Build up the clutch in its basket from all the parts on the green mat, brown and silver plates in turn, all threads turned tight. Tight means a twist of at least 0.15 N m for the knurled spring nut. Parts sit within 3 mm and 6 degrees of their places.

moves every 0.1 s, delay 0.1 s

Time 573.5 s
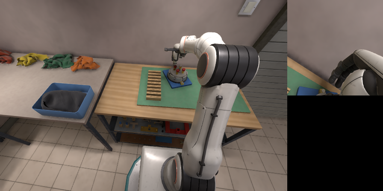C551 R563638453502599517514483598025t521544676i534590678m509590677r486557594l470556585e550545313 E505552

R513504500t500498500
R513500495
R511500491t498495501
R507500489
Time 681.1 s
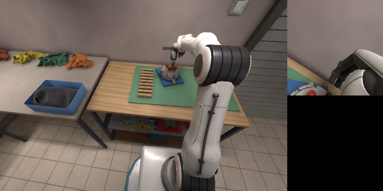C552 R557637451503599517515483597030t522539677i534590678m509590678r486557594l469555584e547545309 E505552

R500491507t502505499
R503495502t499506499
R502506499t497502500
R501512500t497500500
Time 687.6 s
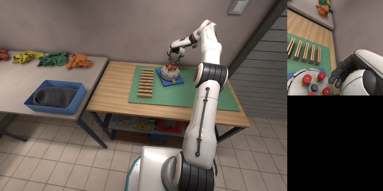C552 R559635447498600502414497551023t521544677i533589678m509589678r486557594l470555585e564577333 E505552

R500500498
hold
hold
R499501499
R499503499
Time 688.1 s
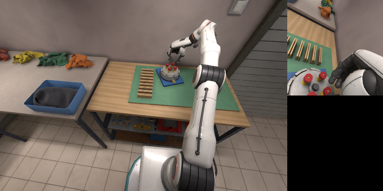C552 R559636446498600501414497550023t521544677i533589678m509589678r486557594l470555585e564578334 E505552

R499506499
R498508498
R498508498
R499505499
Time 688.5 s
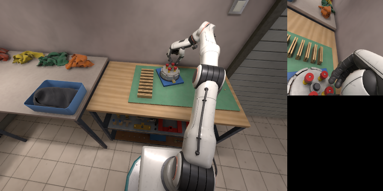C552 R559639446498600501414497550023t521544677i533589678m509589678r486557594l470555585e564577333 E505552

R499503499
hold
Rt500501500
hold
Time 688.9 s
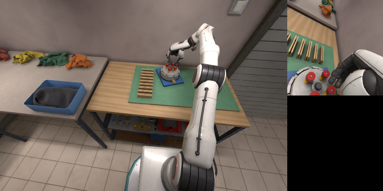C552 R558640446498600501414497550024t521543677i533589678m509589678r486557594l470555585e564577333 E505552

Ri500499500
Ri500494500m500495500
hold
Ri500494500m500495500
Ri500494500m500495500
Ri500494500m500495500
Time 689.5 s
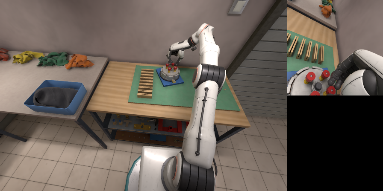C552 R558640446498600501414497550019t521543677i534582679m509583678r486557594l470555585e564577333 E505552

Ri500499499m500495500
Rt501508498i499496498m500499498r500500499l500500499
Rt501516496i498493497m500496497r500500496l500501497
Rt502520494i498491497m499494496l501501496
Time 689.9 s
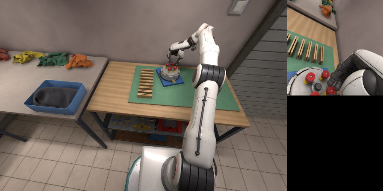C552 R558640446498600501414497550016t521543677i534580678m509581678r486557593l470555584e564577333 E505552

Rt501515496i499492498m499494498r500500496l501501496
Rt502516496i498491497m500493497r500500496l501501496
Rt502518495i498490496m500493497r500500496
Rt502519494i498489496m500493496r500501496l500501497
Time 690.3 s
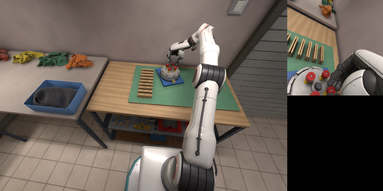C552 R558640446498600501414497550014t521545676i534580678m509580677r486557588l470557579e564577333 E505552

Rt502520494r499501496l500501497
Rm499493497r499501496l500501497
R500499499500504500500r500501496l500501497
R500500499500510500500
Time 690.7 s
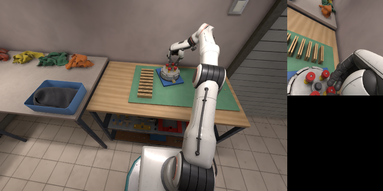C552 R558640446498600501414497550013t521545676i535579678m509580677r486558583l469558575e564577333 E505552

R500500499500517499500i497489496r500502498l500501498
R500500499500525499500
R500500499501529500500
R500500499501530500500t504520494r499502499
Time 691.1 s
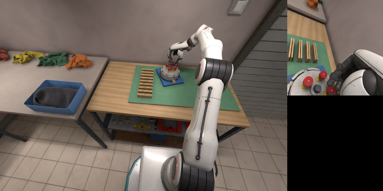C552 R558640446498600501434498575013t519545676i535579678m508580677r486560580l469560573e560561324 E505552

R500500499501529499500
R500500499501529499500
R500500498501527499500
R500500498500525498500t507520494
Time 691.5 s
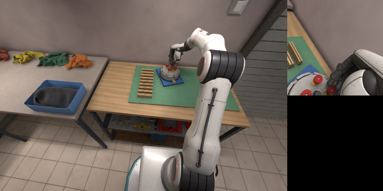C552 R559640447498600502472497596012t518546676i535579678m508580677r485561580l469560572e554551315 E505552

R500500499500523498500
R500500499500523499500
R500500499500522499500
R499500499500521499500
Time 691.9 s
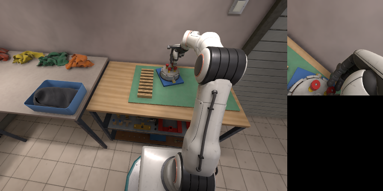C552 R559640447499600503507497600012t519546676i535579678m508581677r485561580l469560572e549548312 E505552

R499500499499522499500
R499500499499523499500
R500500499500525499500t508519495i497489496m500492497
R500500499500528499500
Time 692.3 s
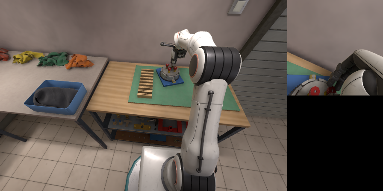C552 R558640447500600502535498594012t518546676i535578678m508581677r485561580l469560572e546547312 E505552

R500500499499526498500
R500500499499521498500
R500500499499514499500t509513497i497491497m500493497
Rt508507499i497494498m500494498r500499501l501499501
